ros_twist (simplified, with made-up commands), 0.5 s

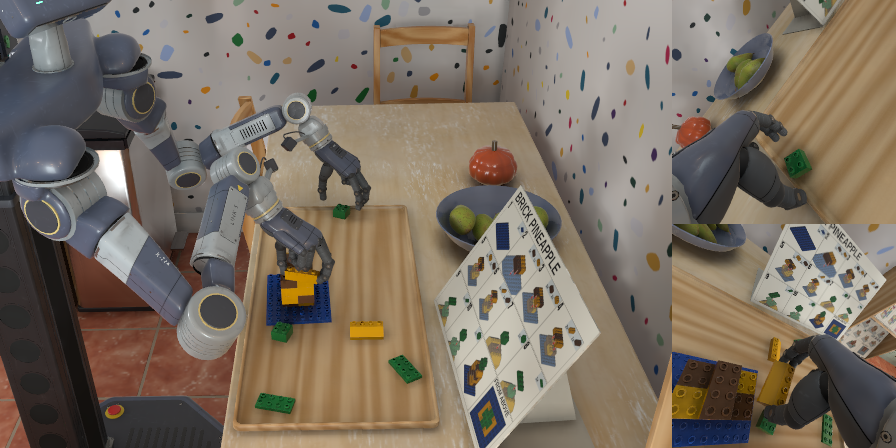R 442 -69 866, 0 -1 -100, 96 -29 0, 57, tips 15 10 125, 23 82 125, 6 82 125, -10 41 57, -22 41 51. L 518 322 790, 0 0 -100, -91 42 0, 78, tips 15 0 124, 23 -93 125, 6 -93 125, -10 -40 66, -21 -39 60. Base. Camera 512 -1270 1734, 0 84 -54, 100 -1 -2

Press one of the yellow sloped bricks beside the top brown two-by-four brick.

right_twist: {linear: {x: -0.031, y: 0.178, z: 0.010}, angular: {x: 0.01, y: 0.00, z: 0.62}}
right_gripper: {position: 0.042}
right_thumb: {thumb_x: 0.000, thumb_y: 0.000, thumb_z: 0.000}
right_index: {index_x: 0.000, index_y: 0.000, index_z: 0.000}
right_middle: {middle_x: 0.000, middle_y: 0.000, middle_z: 0.000}
right_ring: {ring_x: 0.000, ring_y: 0.000, ring_z: 0.000}
right_little: {little_x: 0.000, little_y: 0.000, little_z: 0.000}
left_twist: {linear: {x: 0.000, y: 0.001, z: 0.000}, angular: {x: 0.00, y: 0.00, z: 0.00}}
left_gripper: {position: 0.078}
left_thumb: {thumb_x: 0.000, thumb_y: 0.000, thumb_z: 0.000}
left_index: {index_x: 0.000, index_y: 0.000, index_z: 0.000}
left_middle: {middle_x: 0.000, middle_y: 0.000, middle_z: 0.000}
left_ring: {ring_x: 0.000, ring_y: 0.000, ring_z: 0.000}
left_little: {little_x: 0.000, little_y: 0.000, little_z: 0.000}
cmd_vel: {linear: {x: 0.000, y: 0.000}, angular: {z: 0.000}}
